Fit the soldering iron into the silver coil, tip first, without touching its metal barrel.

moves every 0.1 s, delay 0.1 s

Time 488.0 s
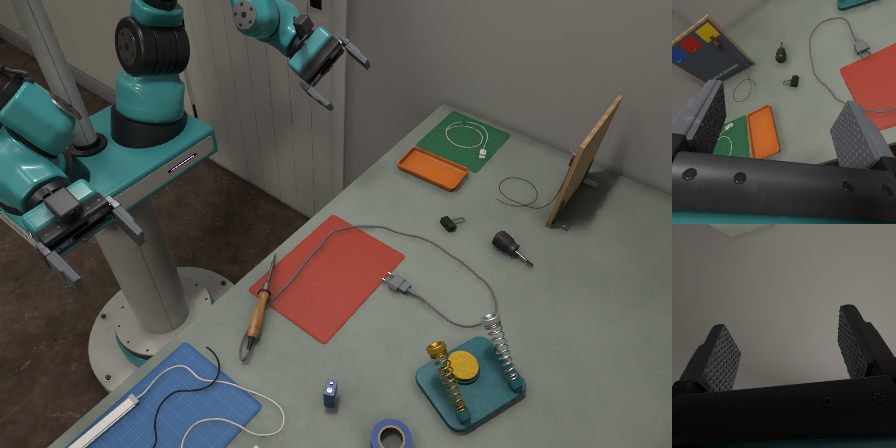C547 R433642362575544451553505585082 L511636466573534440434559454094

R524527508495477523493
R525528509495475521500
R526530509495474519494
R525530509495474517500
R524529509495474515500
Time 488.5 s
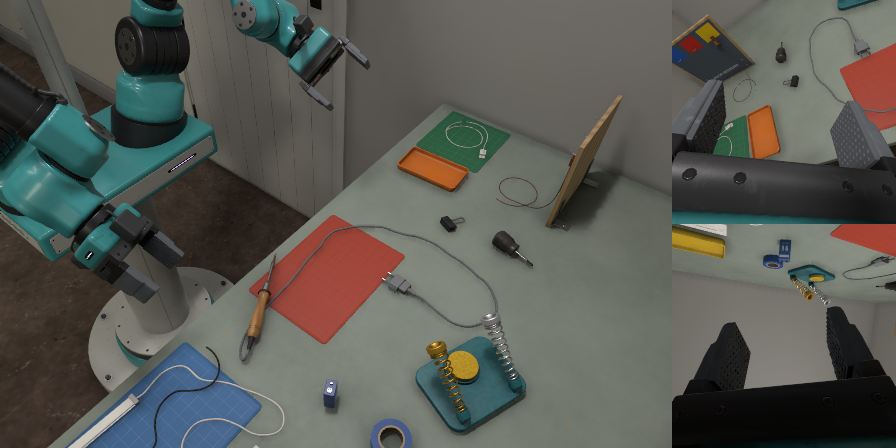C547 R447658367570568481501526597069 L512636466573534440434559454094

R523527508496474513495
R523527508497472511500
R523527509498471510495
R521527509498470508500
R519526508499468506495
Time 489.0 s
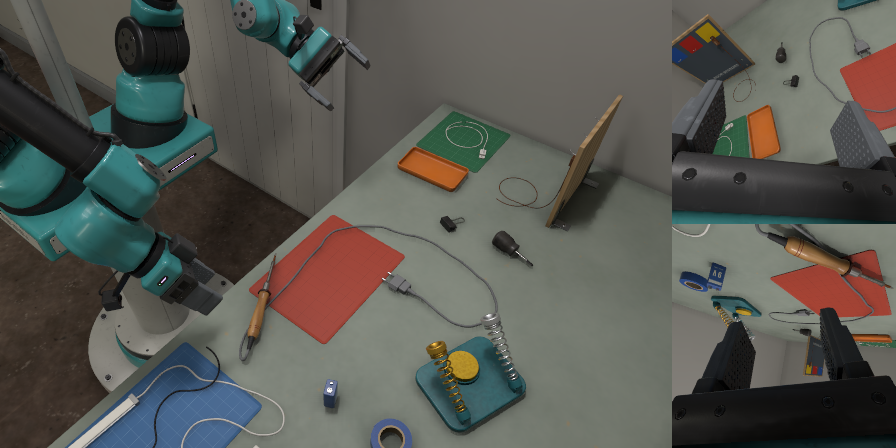C547 R458672372560580509451527583059 L512636466573534440434559454094

R517524508501468505500
R516522508501468505497
R513521507502468504500
R511519506503469503497
R509517505503472502500
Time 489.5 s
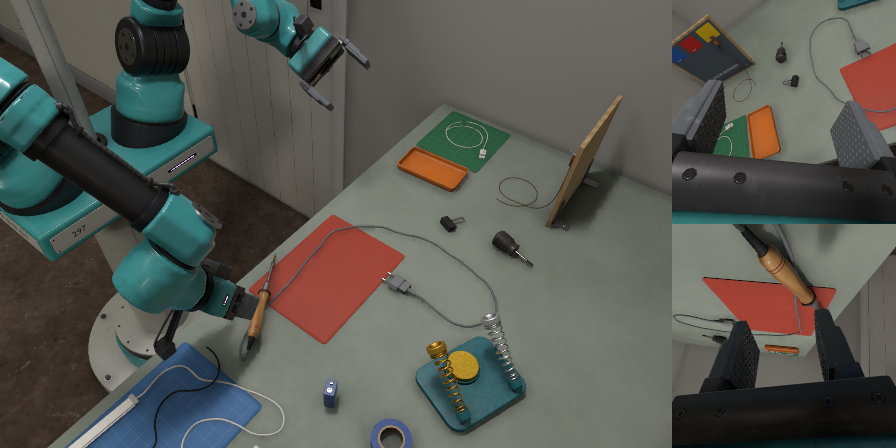C547 R467685376534583544408519535048 L512636466573534440434559454094

R508514505503476501500
R505510503503482501500
R503506502502488501500
hold
hold
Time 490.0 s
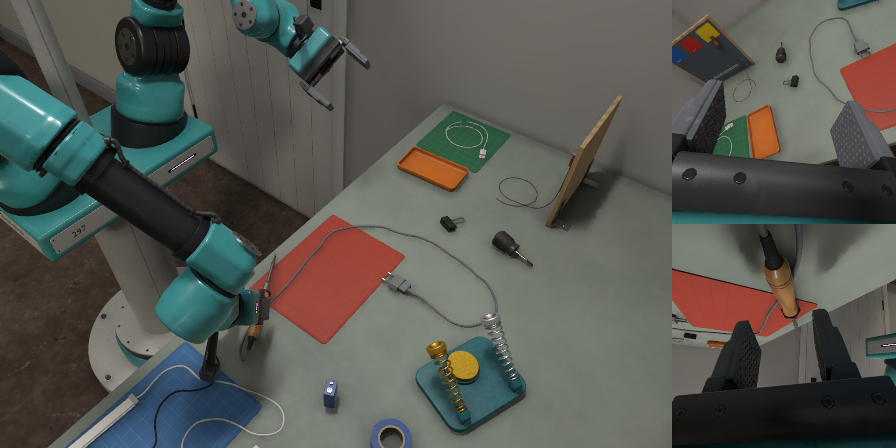C547 R469689377521582554402517512048 L512636466573534440434559454094

hold
R502510502500500500492
R503520504500500500489
R502520504
R501514503
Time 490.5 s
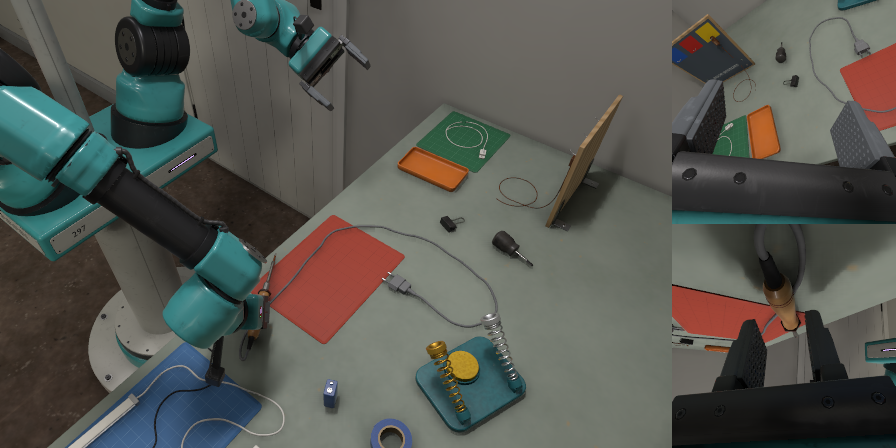C547 R470696379521582554402517512037 L512636466573534440434559454094

R501510503
R500507502
hold
R500501500500500499497
hold
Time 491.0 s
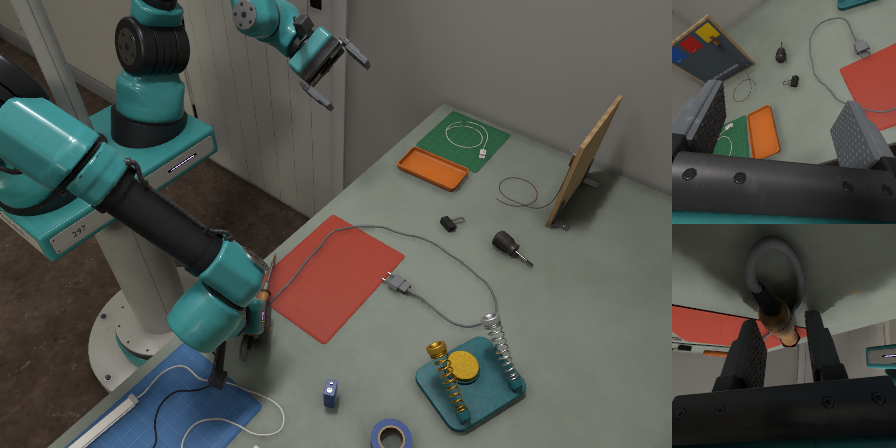C547 R470698379521582554402518512035 L512636466573534440434559454094

R500500500500500500465
hold
hold
hold
hold
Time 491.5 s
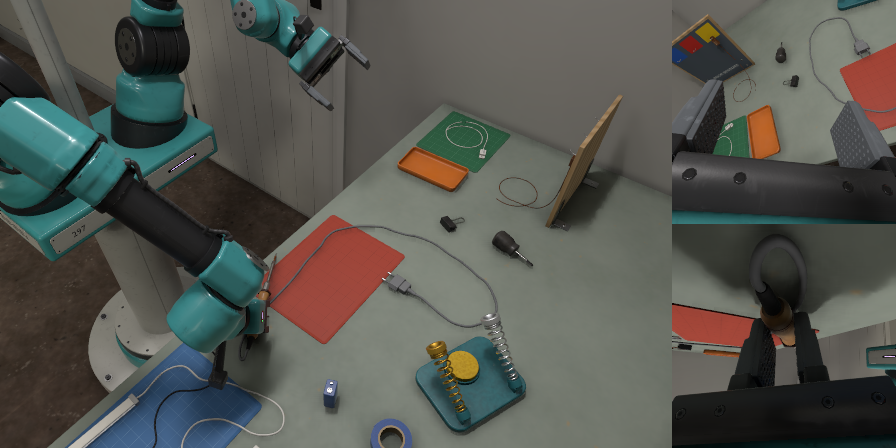C547 R470698379521582554402518512020 L512636466573534440434559454094

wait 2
R508491501498497494500
R516481503496495488500
R523473505495492483500
R528469505493490479500
R530467505491488479500
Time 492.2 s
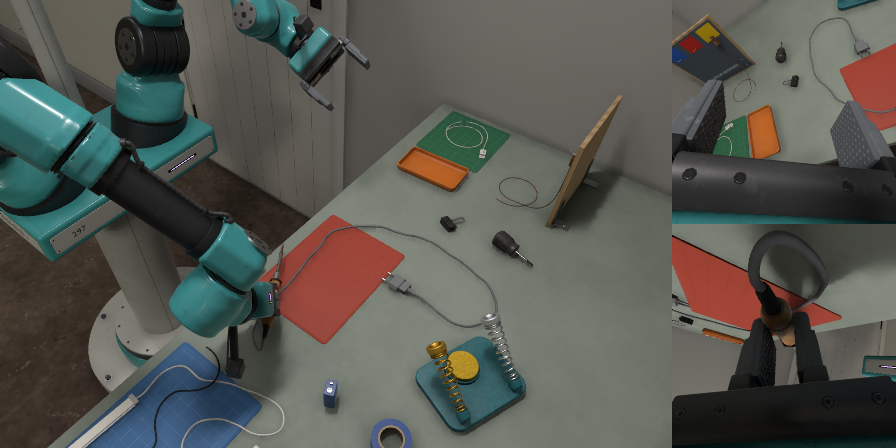C547 R479688381535579551409541498020 L512636466573534440434559454094

R530468505490487480500
R529472505489487481500
R529474505488487481500
R529475505487486482500
R528476505486486484500
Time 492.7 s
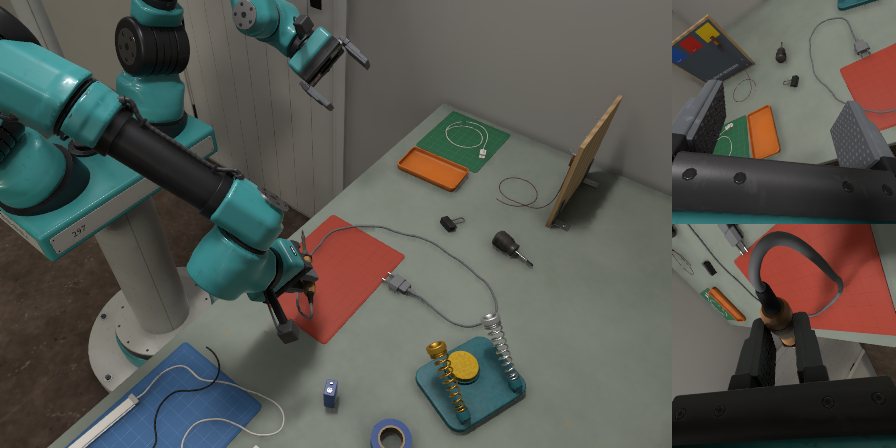C547 R497671385551573544437567461020 L512636466573534440434559454094

R527479504486486485500
R526481504486485485500
R525483504485485486500
R524483504484486486500
R524485504483485486500
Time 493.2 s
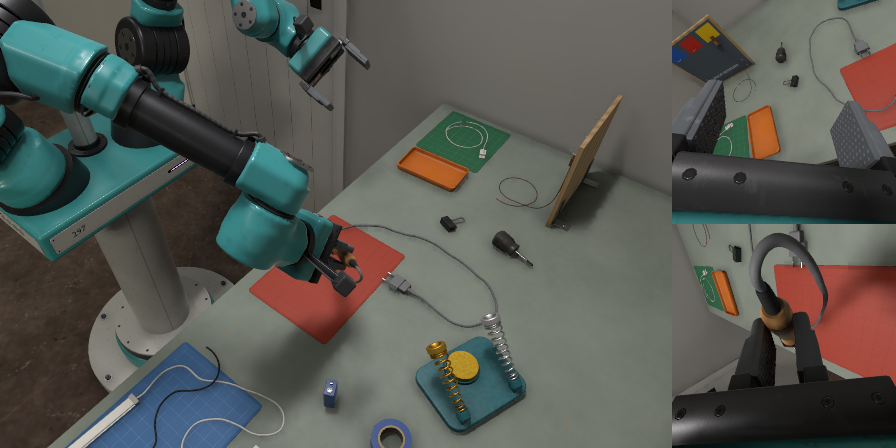C547 R511661387559570539472564428020 L512636466573534440434559454094

R523487504483485487500
R522488504483486488500
R521489503483486489500
R521490503483485489500
R520491503482486489500
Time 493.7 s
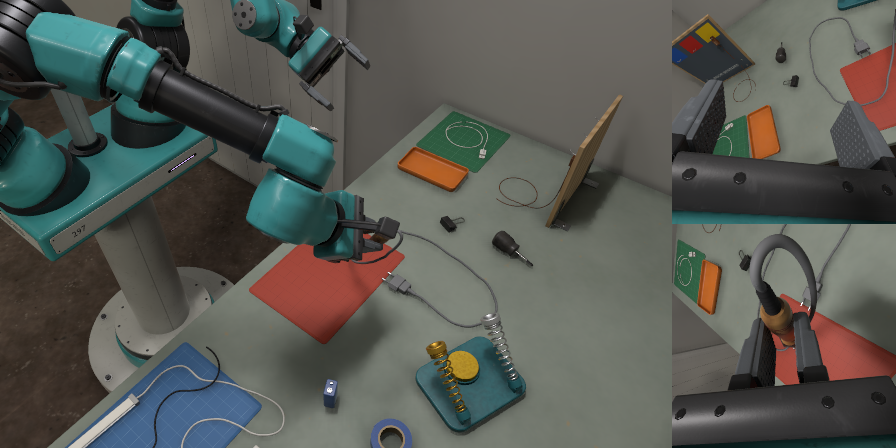C547 R524654389565568534508538408020 L512636466573534440434559454094

R519491503482486488500
R519492504482485489500
R518493503481486490500
R517494503481486490500
R517495502481486490500
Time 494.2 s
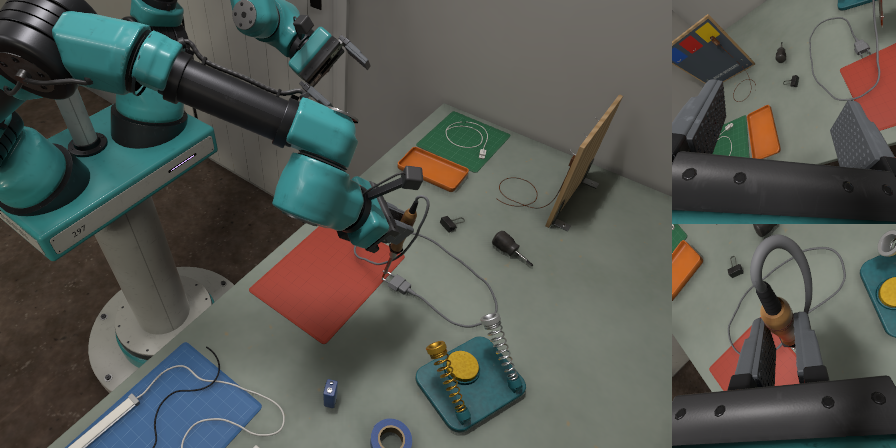C547 R533651391569566529536504407020 L512636466573534440434559454094

R517495503481486490500
R516495503481486491500
R515496502480486491500
R515497503480486491500
R515496503480487491500
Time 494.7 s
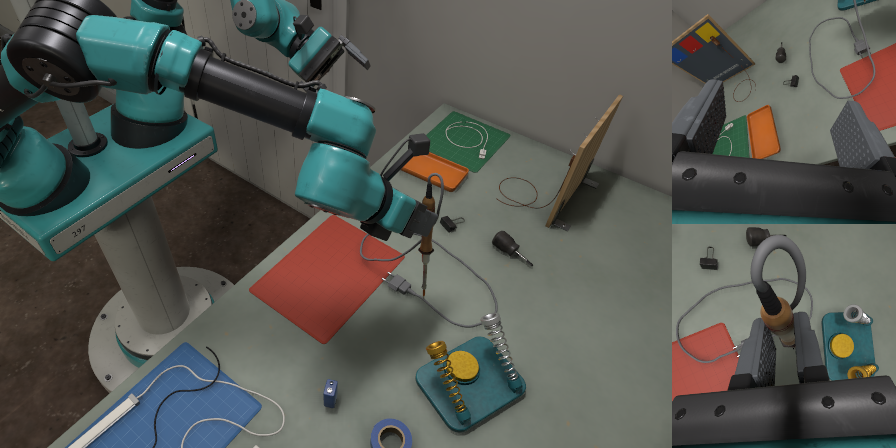C547 R542649392573563525557463426020 L512636466573534440434559454094

R514497502480487491500
R513498502481487492500
R511499502483489493500
R509498502486491494500
R506499501490494496500
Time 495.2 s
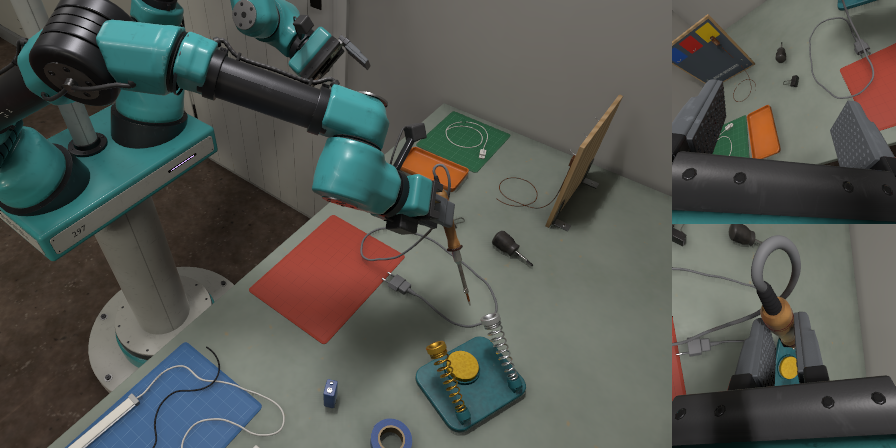C547 R548647393577560521562434458020 L512636466573534440434559454094

R503500501494497498500
R501500500
hold
hold
hold
R503504495499499499500
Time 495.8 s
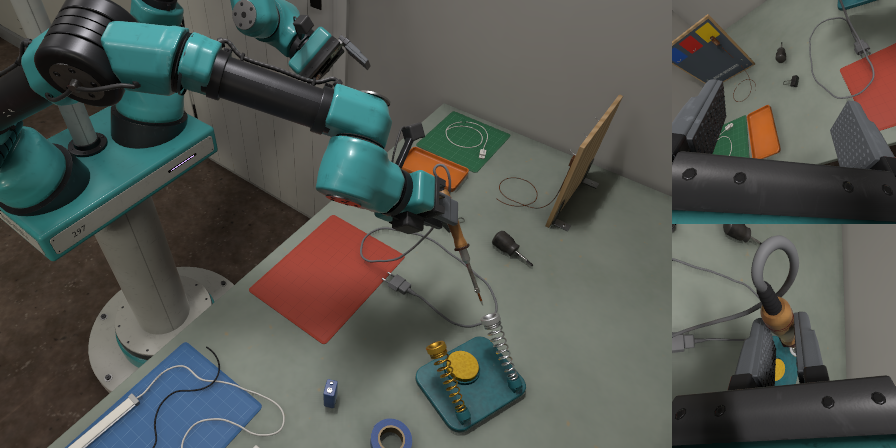C547 R549648393578560520562431463020 L512636466573534440434559454094

R505510490499498499500
R507514487499498500500
R508514486
R510517484
R511520481500500499500
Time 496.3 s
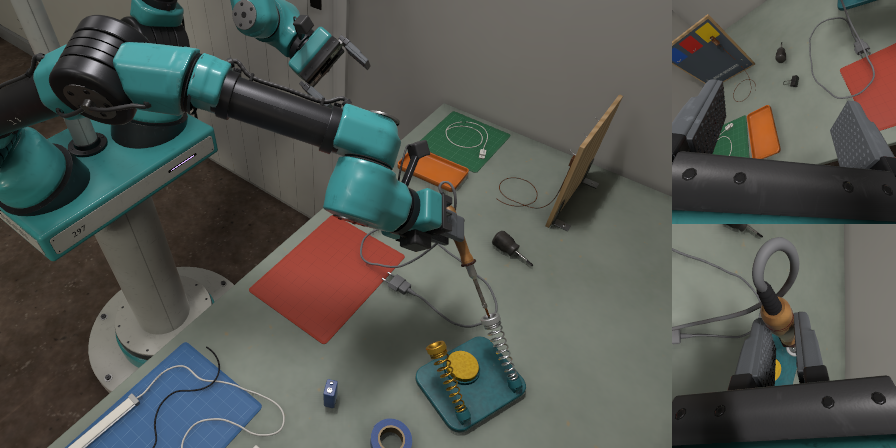C547 R553654387578560521563430465020 L511636466573534440434559454094

R511520482
R510519483
R509517484
R507514486
R506509491
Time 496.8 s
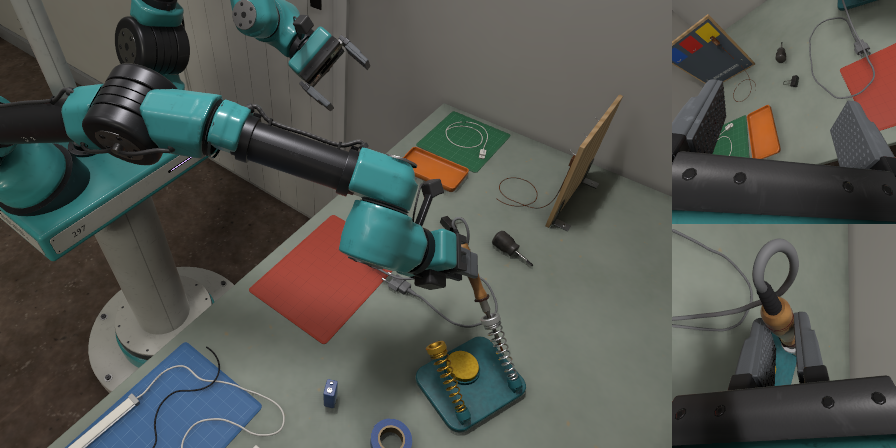C547 R559665377578559521562430466020 L512636466573534440434559454094

R504508493
R503506494
R502504495
R502502498
hold
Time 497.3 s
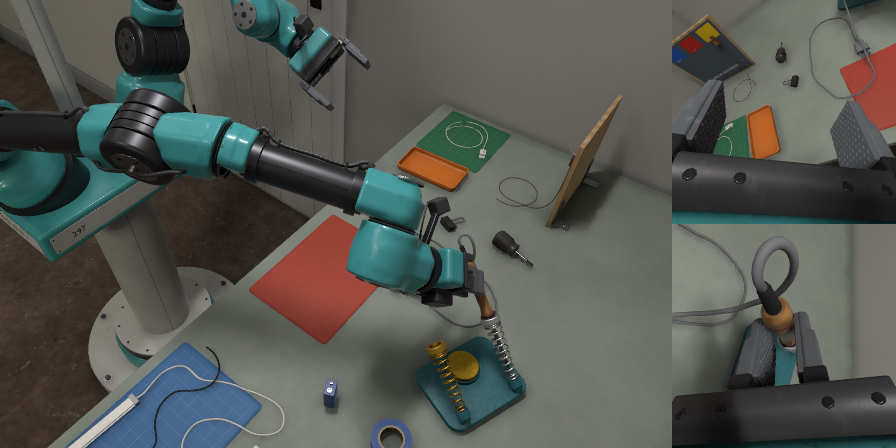C547 R560667375578559521562430465020 L512636466573534440434559454094

hold
hold
R500500500500500500537
hold
hold
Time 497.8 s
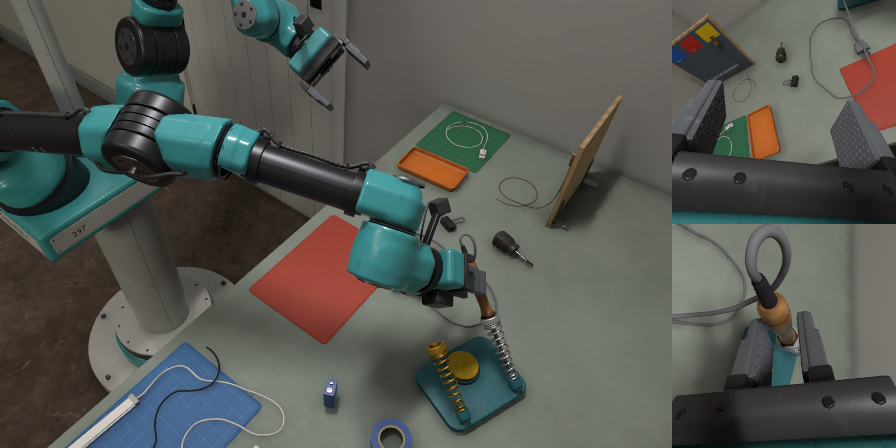C547 R560667375578559521562430465034 L512636466573534440434559454094

hold
hold
hold
R495497497
R485491492
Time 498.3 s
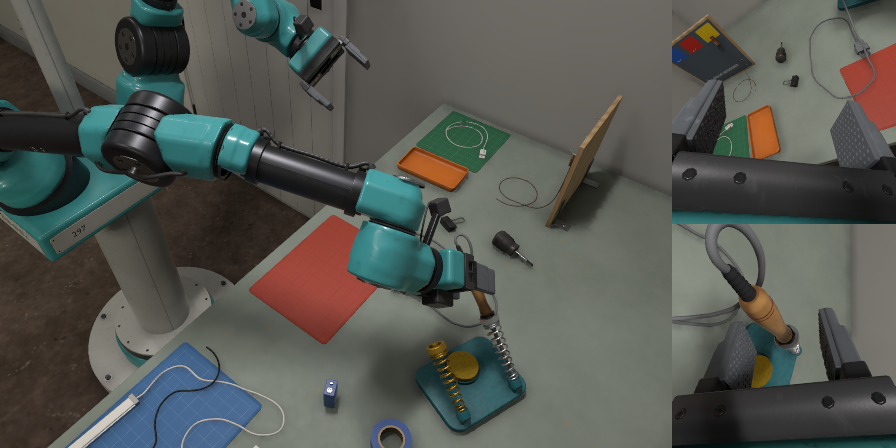C547 R559667374578559521562430465057 L512636466573534440434559454094

R476482489
R469475488
R465471488
R465471489
R469473491
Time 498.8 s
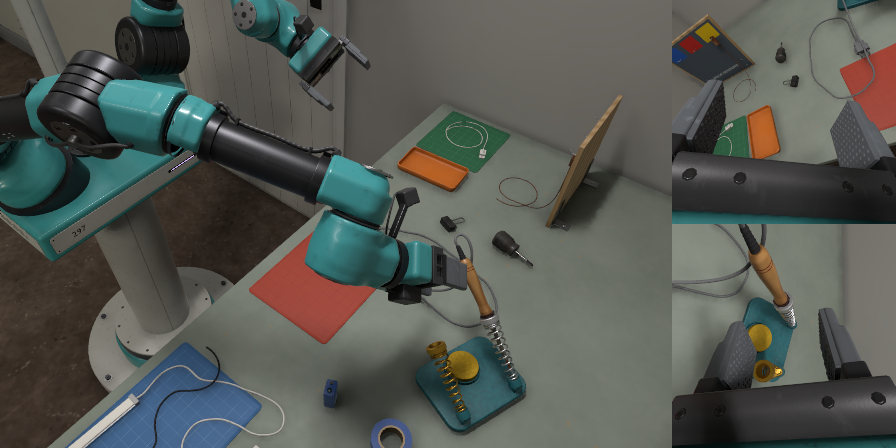C547 R543654368578559521562429465057 L512636466572534440434559454094

R477480493
R485487496
R494496498
hold
R500500500
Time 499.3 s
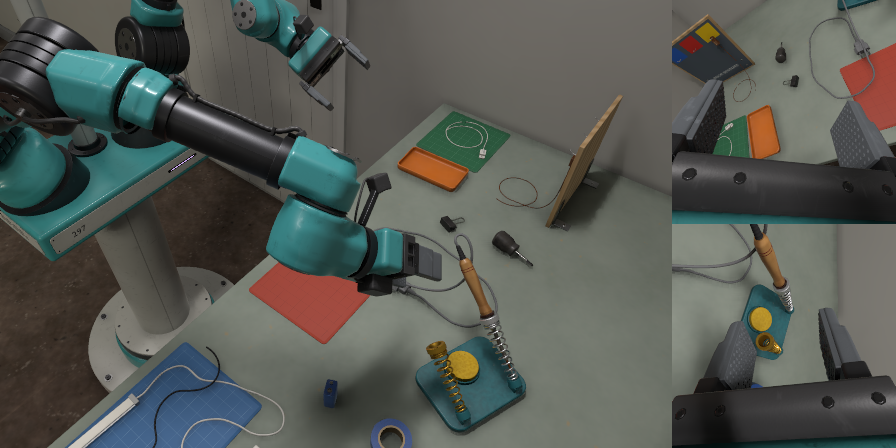C547 R536648366578559521562430465057 L512636466572534440434559454094

hold
R500500500
hold
hold
hold
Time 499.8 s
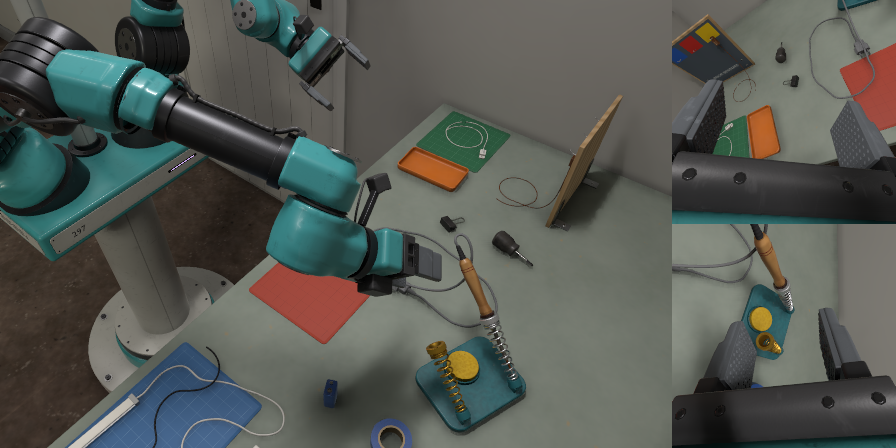C547 R536648366578559521562430465057 L512636466573534440434559454094

hold
hold
hold
hold
hold
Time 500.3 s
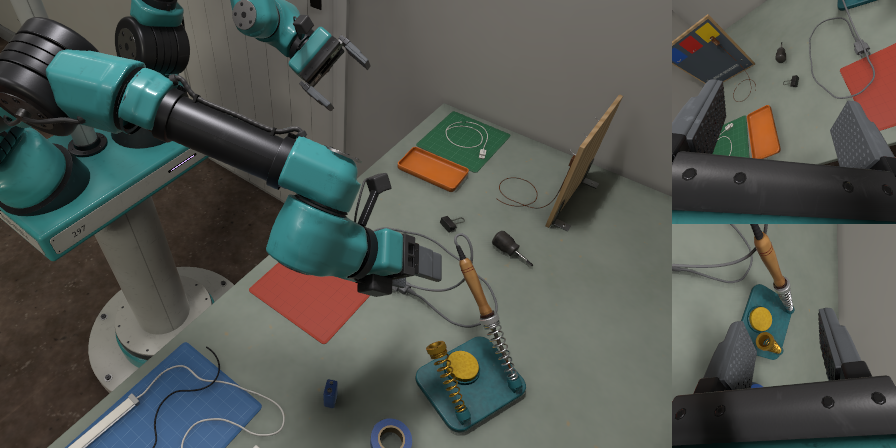C547 R536648366578559521562430465057 L512636466573534440434559454094

done
